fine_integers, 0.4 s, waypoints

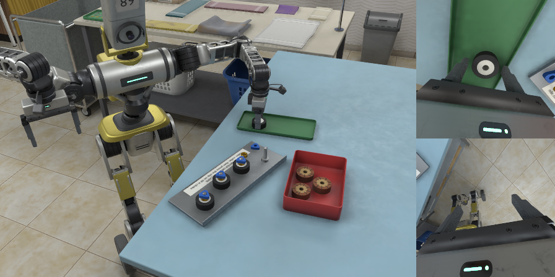R 345 -312 281, 0 0 -100, 0 -100 0, 110. L 252 425 29, 0 0 -100, 76 -64 0, 74. Base. Camera 1339 -310 891, -73 34 -59, 45 89 -5
34504,-31221,28134,-31413,-8,2,11000,25226,42543,2915,28478,13249,51,7434,0,0,0

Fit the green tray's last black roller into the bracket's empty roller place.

34490,-31229,28156,-31412,-8,2,11000,25232,42546,2909,28476,13250,47,4666,-10,-9,-2
